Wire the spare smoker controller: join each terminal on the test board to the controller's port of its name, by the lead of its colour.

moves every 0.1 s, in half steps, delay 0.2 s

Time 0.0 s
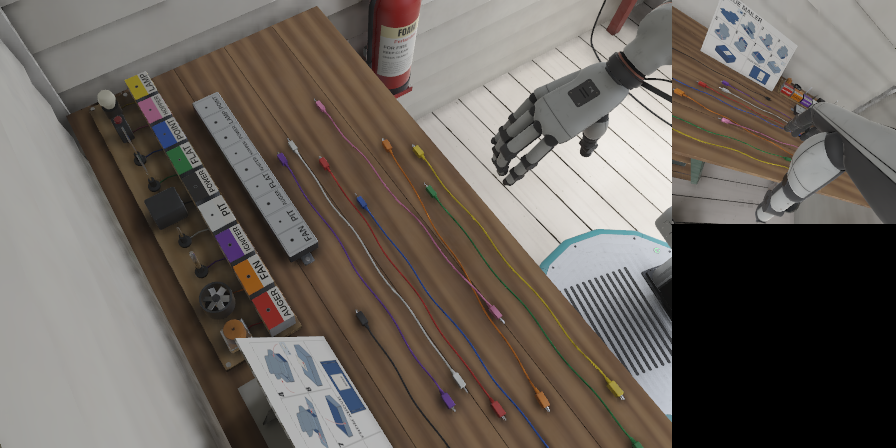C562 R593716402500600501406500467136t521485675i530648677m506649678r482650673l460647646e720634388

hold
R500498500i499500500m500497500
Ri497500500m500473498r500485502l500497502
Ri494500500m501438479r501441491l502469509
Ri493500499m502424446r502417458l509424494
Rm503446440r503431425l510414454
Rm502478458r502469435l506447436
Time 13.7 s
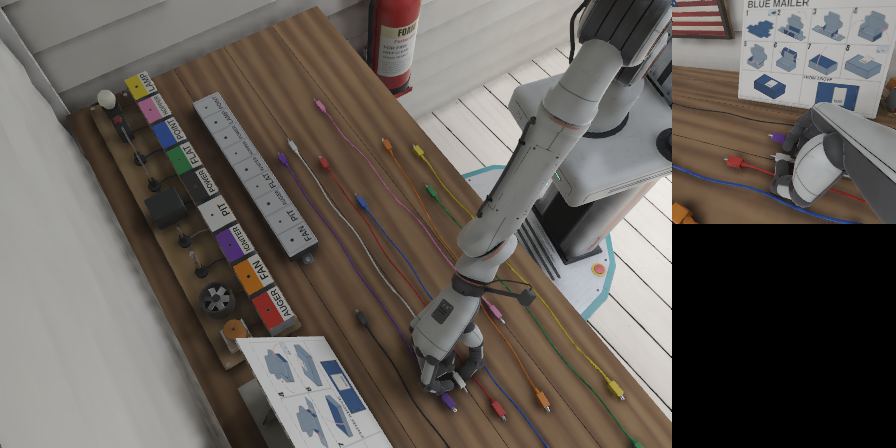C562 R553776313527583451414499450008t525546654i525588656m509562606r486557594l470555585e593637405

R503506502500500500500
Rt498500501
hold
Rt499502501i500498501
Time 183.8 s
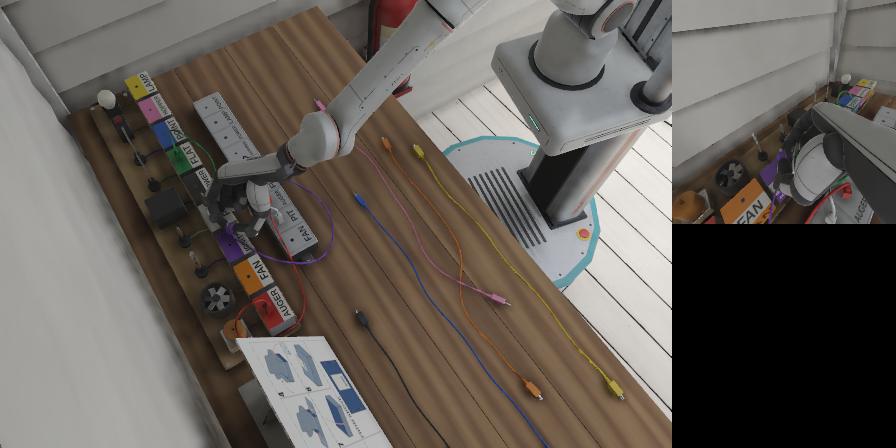C562 R441752384471576442412502547000t522550655i526579657m509565589r485562579l468560571e564647451

R498506492t504514494i503487493m500500499r500501499
R495512485502502501500t504515493i503486492m500500501r500500501l501499501
R493516484503502502500t504518492i503483491
R496520488t504520490i503481489m500500501r500499501
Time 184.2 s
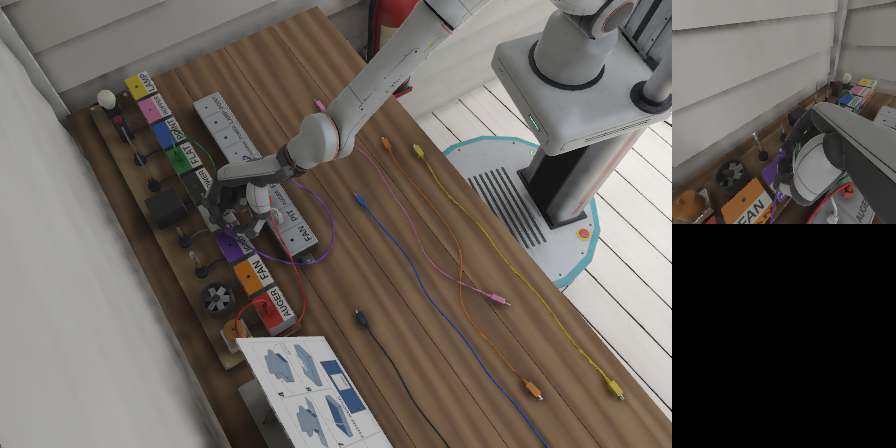C562 R440753382470576442412502548000t523550655i527579657m509565587r485562578l468560571e564649450

R499520494t504523488i503479487l501500501
R500516500t505525487i504477485
R502514501502500501500t506527485i505474483m500499501
R502514501
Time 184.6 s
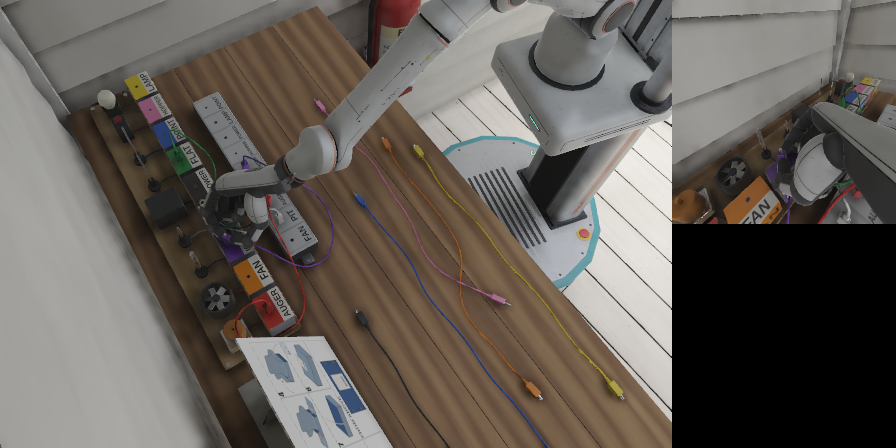C562 R439756380470577443412501548000t522550655i526579657m509565588r485561579l468560572e562652448

hold
hold
hold
R502514501
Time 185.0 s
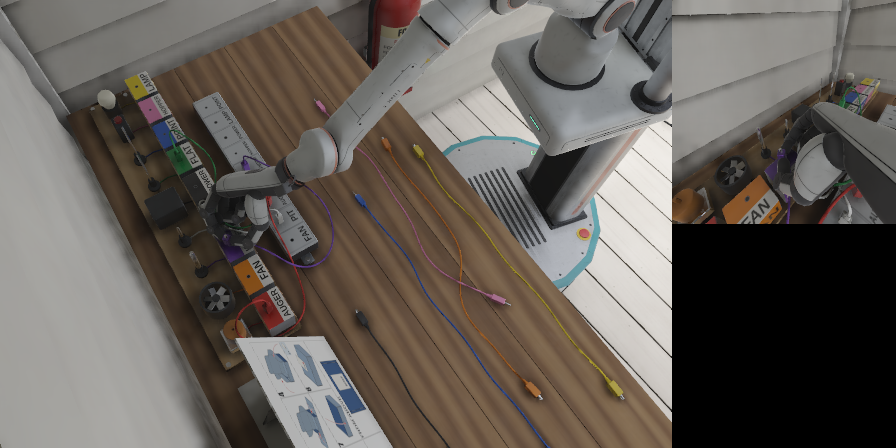C562 R439756380469577444412500548000t522550655i527579657m509564589r485561579l468560572e562652448

R500520500
R500524500
R502528501
R500526500
R501522503
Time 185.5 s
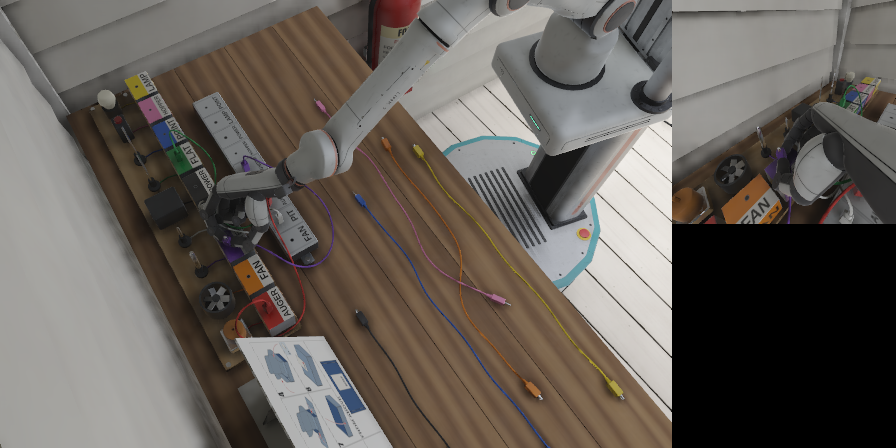C562 R439759380469577444412500548000t524551654i527579657m509564589r485561579l468560572e562653447

hold
hold
hold
R502508504
R502502504
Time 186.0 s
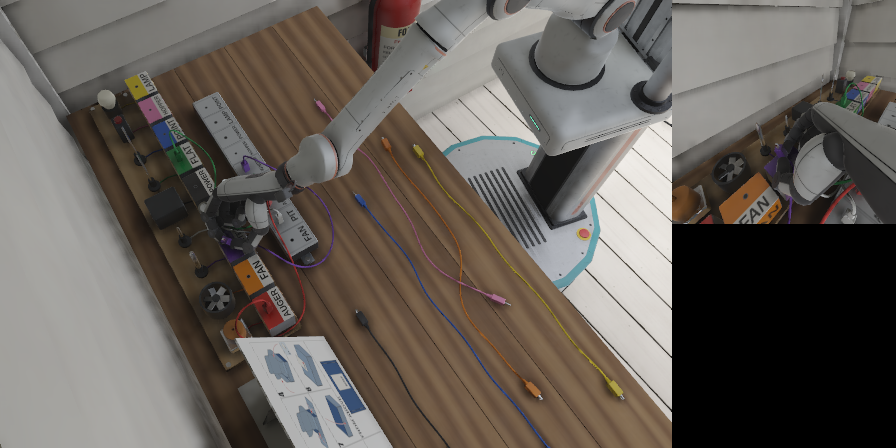C562 R439760380469577444412499548000t524551653i527579656m509564589r485561579l468560572e561654447

R502496504
R502494504
R502494504
hold
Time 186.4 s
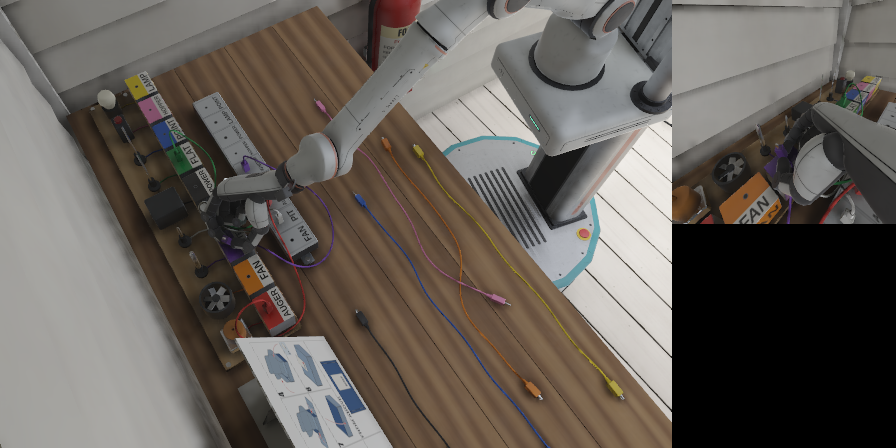C562 R439759380469577444412500548000t524551654i527579656m509564589r485561579l468560572e562653447

hold
hold
R501502503
R501506503
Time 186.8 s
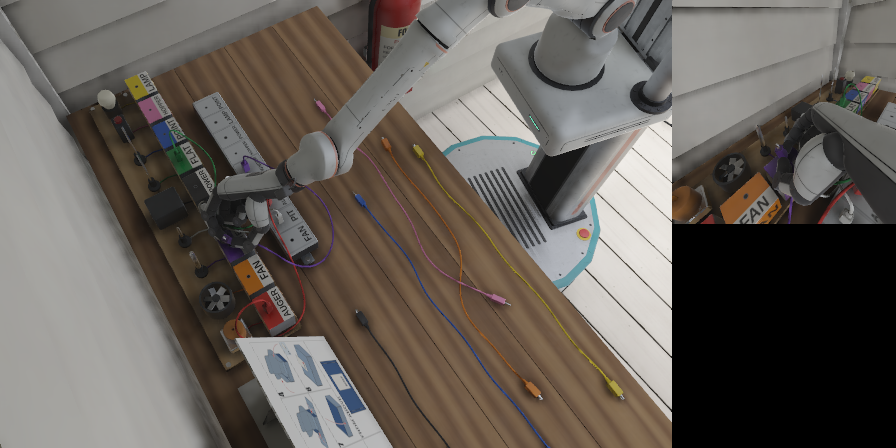C562 R439759380469577444412500548000t524551654i527579656m509564589r485561579l468560572e562653447

R501506503
R501508503
hold
hold
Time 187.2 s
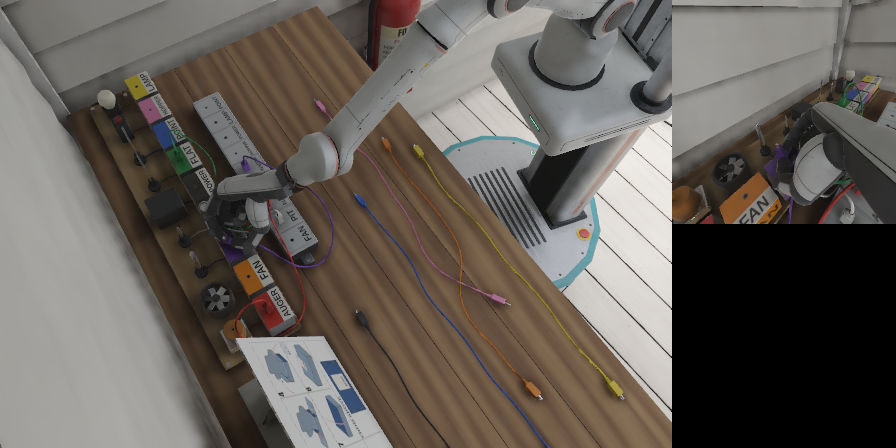C562 R439759380469577444412500548000t524551653i527579656m509564589r485561579l468560572e562653447

R501504503
R501494503
R501476503
R504446505504498500500
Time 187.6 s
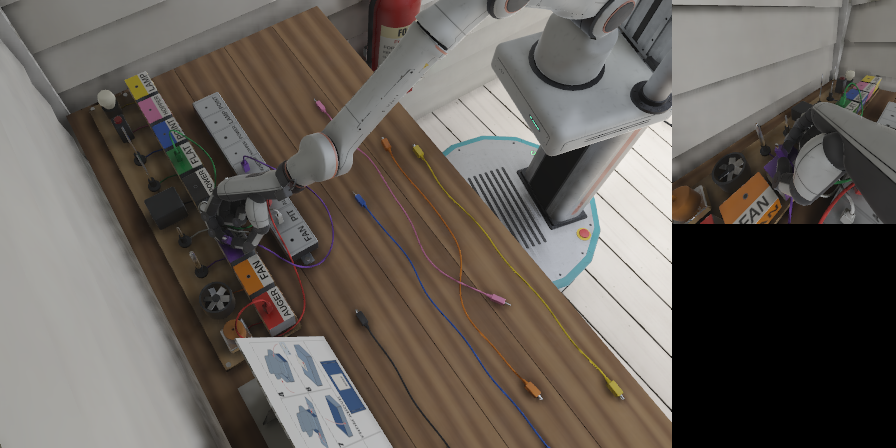C562 R439759380469577444412500548000t524551654i527579656m509564589r485561579l468560572e562653447

R510416506511494502500t504523489i504478487m500501499
R529408518517490503500t504522490i504480488
R546414528521486504500t503519492i503482490
R563432539524486503500t504522490i504479488
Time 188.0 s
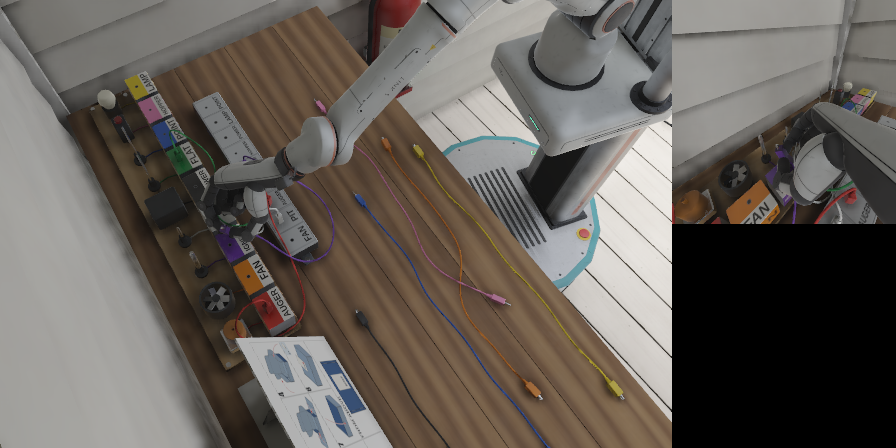C562 R442744382470581449410495544000t523551654i526579657m509564588r485561579l468560572e568644451

R577448547526486504500t505524488i505477486m500500501
R582464553526486504500t505527485i504475483
R586472555526484504500t505526486
R586478555525484501500
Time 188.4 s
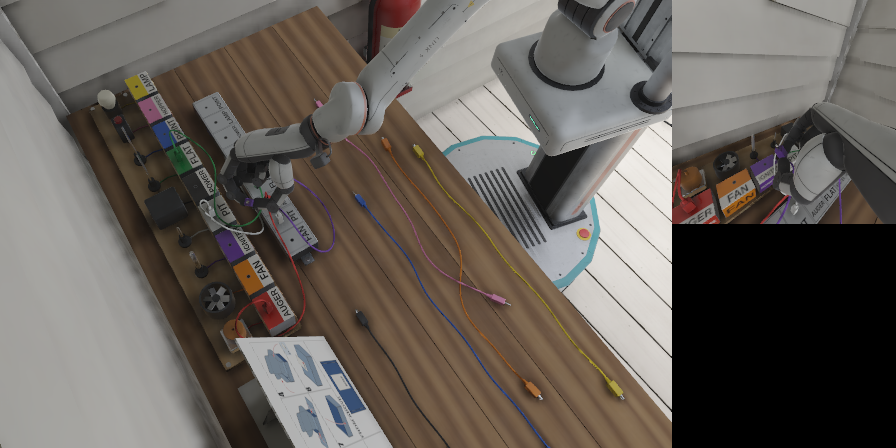C562 R460732393471588463407483532000t523551654i526579657m509565589r485561579l468560572e581629458

R588478556525486501500
R586478555527486502500
R587480553527486502500
R590480553527486502500
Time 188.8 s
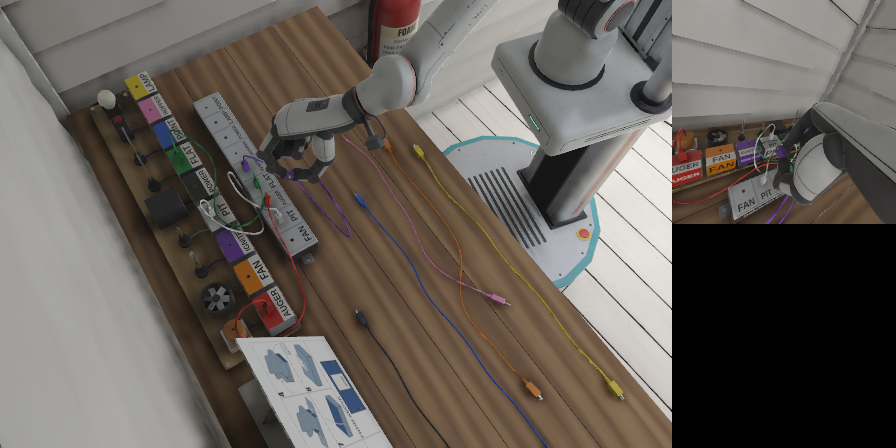C562 R476728404472593476405476519000t523551654i527579657m509565589r485561579l468560572e596618466

R591482547525484501500
R596488526527484502500
R599496500527486502500
R589506463527486502500
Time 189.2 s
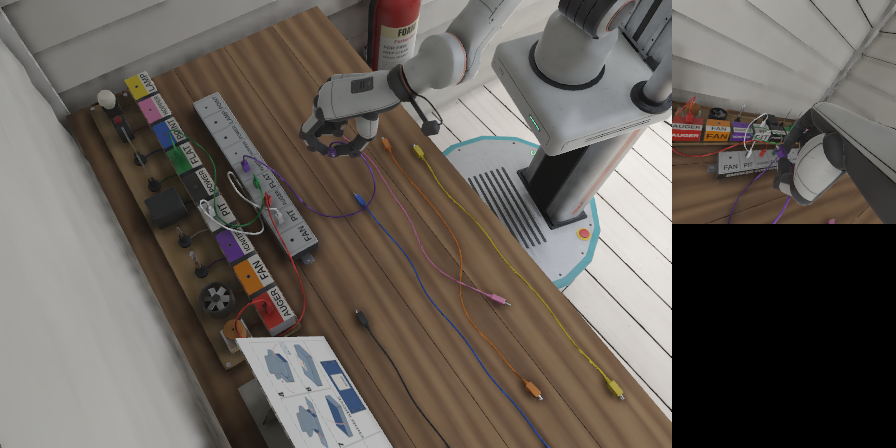C562 R499724413470595492405470502000t523551654i527579657m509565589r485561579l468560572e612612475

R570516432527486502500
R553524413527486502500
R544528402528484501500
R539526402527484502500
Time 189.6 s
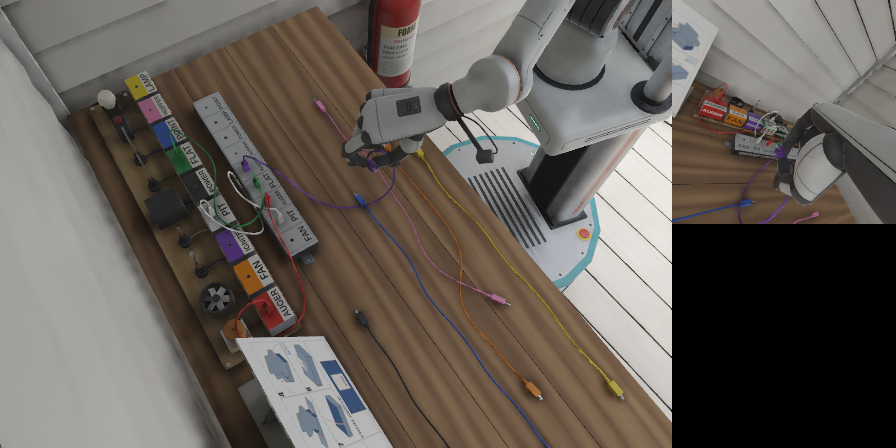C562 R513727398467594508406468486000t523551654i527579657m509565589r485561579l468560572e613613470

R538526404524484503500
R538524404524484503500
R537524405524484503500
R537524405523486505500
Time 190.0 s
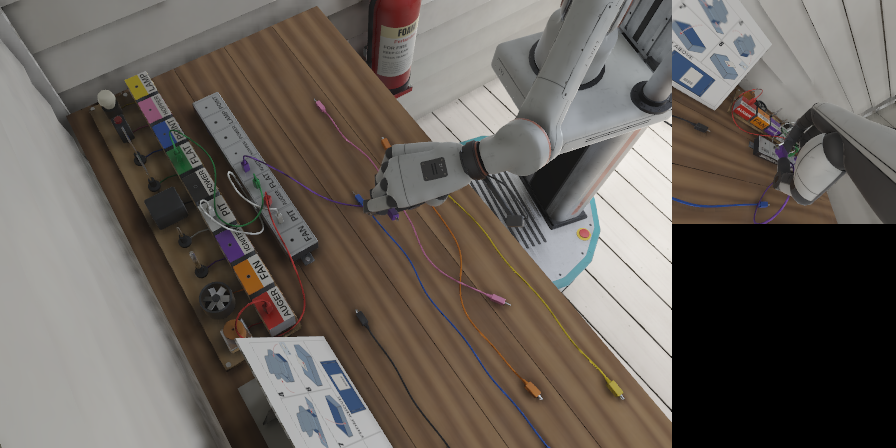C562 R521733377463590524410471469000t523551654i527579657m509565589r485561579l468560572e609619453

R537524405523486505500
R537526405523484505500t505525487i504476485
R537530405523484505500t505522489i504478487
R536536407523484505500t505523489
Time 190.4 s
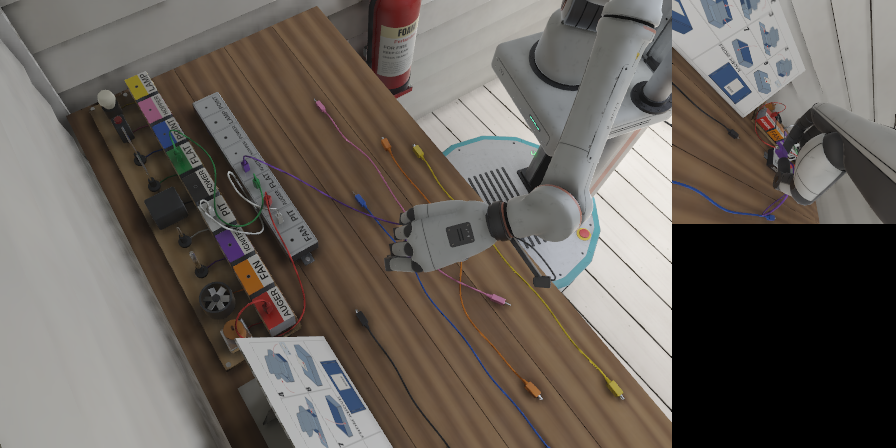C562 R528739356456582536415475454000t523551654i527579657m509565589r485561579l468560572e609630435

R534544413523484505500t505525487i504476484
R529556422523484505500t505526486i505475483
R527568430521484504500
R521576443518484504500
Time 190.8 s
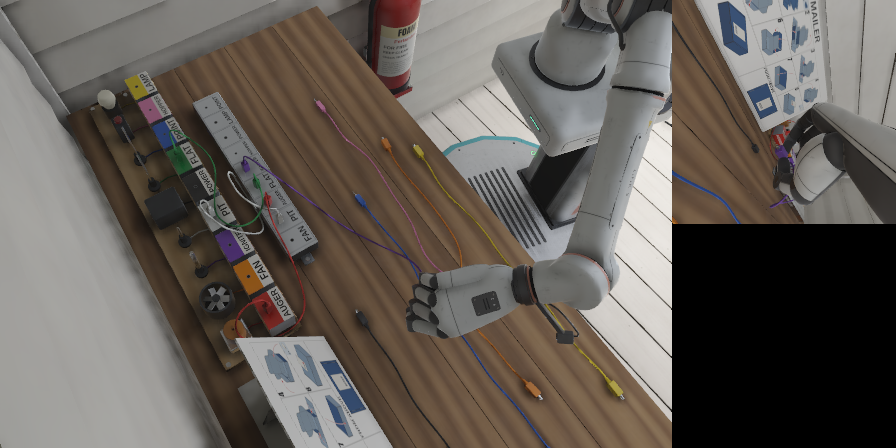C562 R534748339451574546420482443000t523551654i527579657m509565589r485561579l468560572e611647417

R516574458516486505500
R513572471510490504500
R508562479503494502500
R502548489502496501500
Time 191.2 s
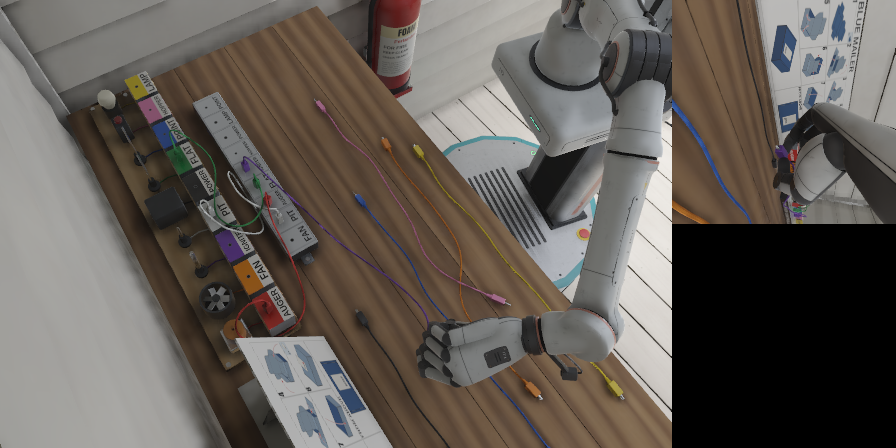C562 R539766328444565551426489433000t523551654i526579657m509565589r485561579l468560572e612665406

R499534497
R499522502
R501512503t505523489i504478487m500500499
R501504503t504518492i503482490m500500497r500501498l500501498
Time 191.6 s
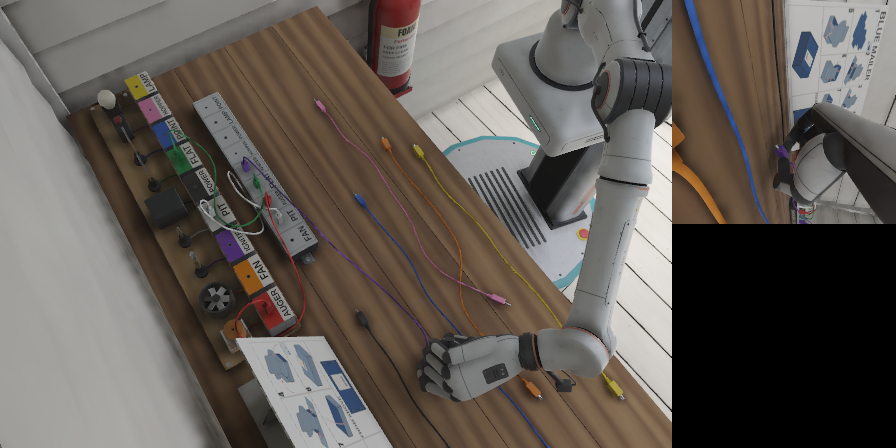C562 R538773327443564551427490432000t523551654i526579657m509565589r485561579l468560572e612673404

Rt504514494i502486492
Rt504517493i502484491m500500499r500501499l501500500
Rt505519491i503481489m500500502r500500501
Rt505521489i504480488
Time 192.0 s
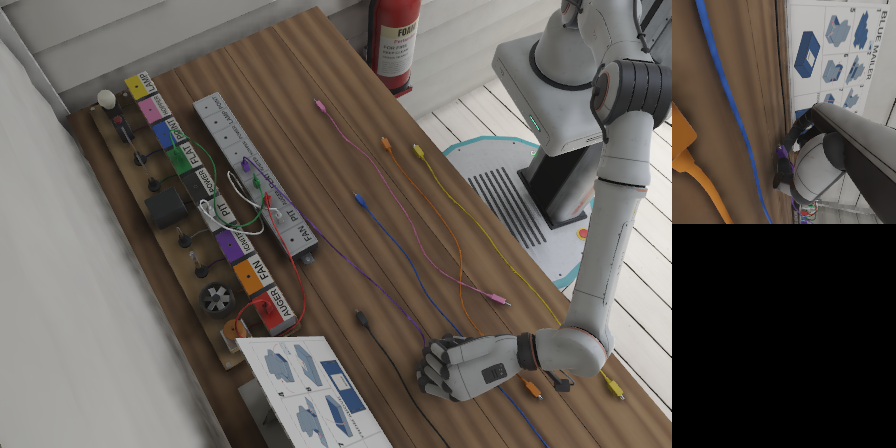C562 R539773327443565551427489432000t523551655i526579657m509565586r486562578l468560571e612673404

Rt502510496i502490495m500500501l501500500
Rt500499500i500500501m500500498r500500499l499501499
Ri499501500
Rt500499500i499502500
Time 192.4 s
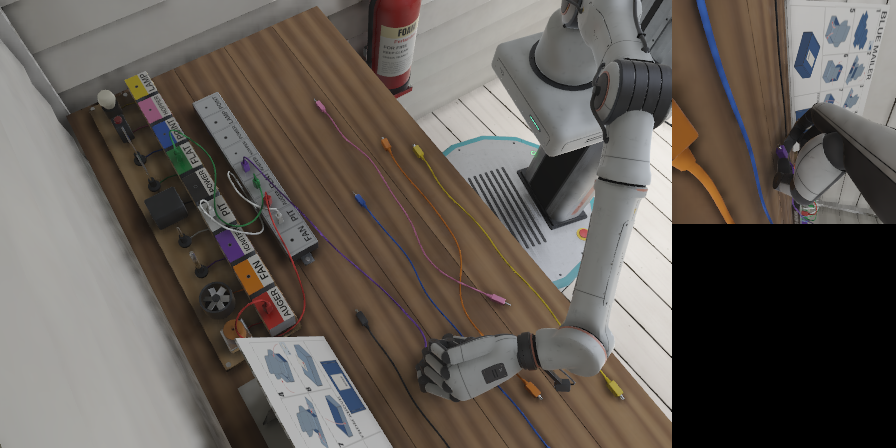C562 R539774327443565551427489432001t523550655i526579657m509565588r486562578l468560571e612673404

Rt500499499i500502499
Rt501497499i500504499m500499502r500499501l501499501
Rt501491501i499510499m500499508r500499505l502496504
Rt502490501m500499508r500497510l502496508
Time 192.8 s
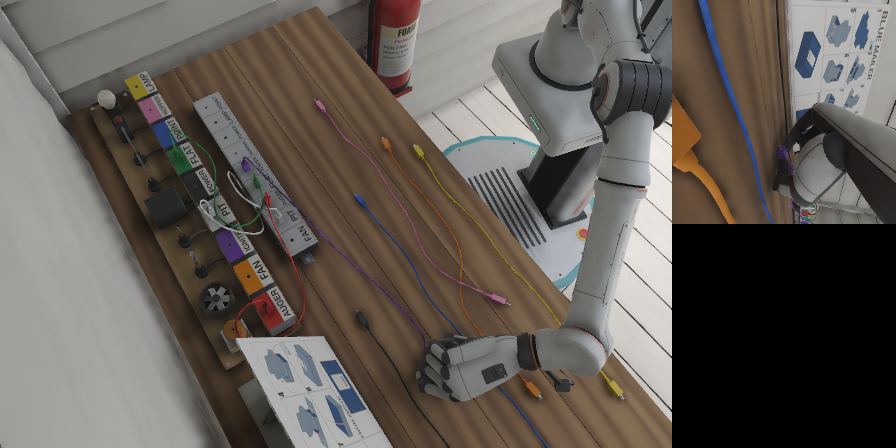C562 R539774327443565551427489432005t522547654i526583657m509564586r486561578l467561571e612673404

Rt502491501i499505500m500499508r500498507l502497509
Rm500500509r500496506
R504490500t502497500m500500508r500497505
R508478495m500499507l500500502
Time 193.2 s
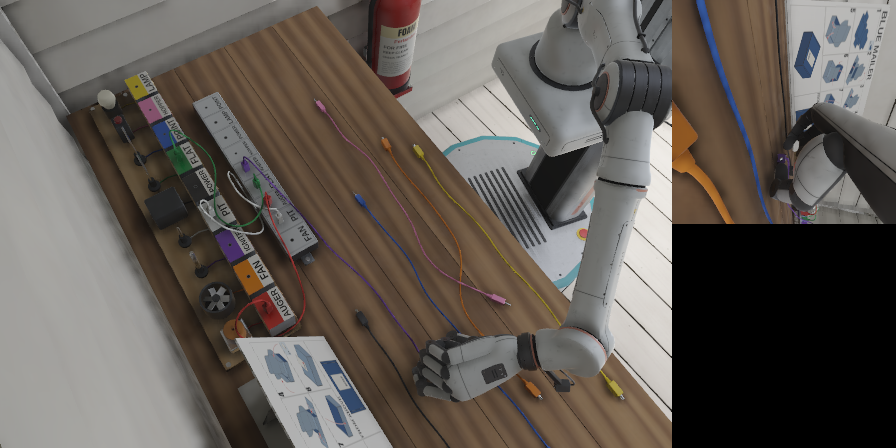C562 R538773327443565551427489432017t523539654i524591657m509563598r486558587l469556580e612673404

R513464490t501502500m500499504r500500503l500500502
R517454484t500505500r500501502l500500502
R516460486t499506500r500501502l501500502
R510474492r500501502
